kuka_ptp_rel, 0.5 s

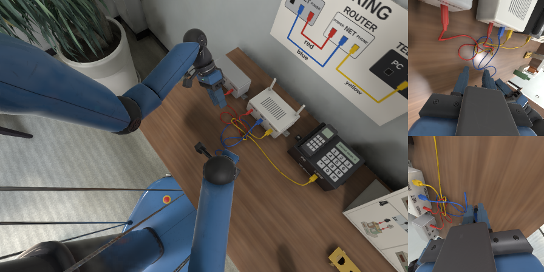R joints -45 -10 106 -8 -76 113, 365 22 69, 34 13 -93, -86 -35 -36, 12. L joints 19 10 84 37 -104 -12, 479 217 101, 2 -61 -79, 1 -79 61, 33. Torso joints 761. Base. Camera 199 -70 754, 22 30 -93, 81 -59 0

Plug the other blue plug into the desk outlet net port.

R: PTP_REL {A1 5.98, A2 12.45, A3 -16.05, A4 21.25, A5 14.21, A6 -45.17}
R: GRIP(0.0)
L: PTP_REL {A1 5.72, A2 0.67, A3 -2.99, A4 4.58, A5 -3.51, A6 -4.31}
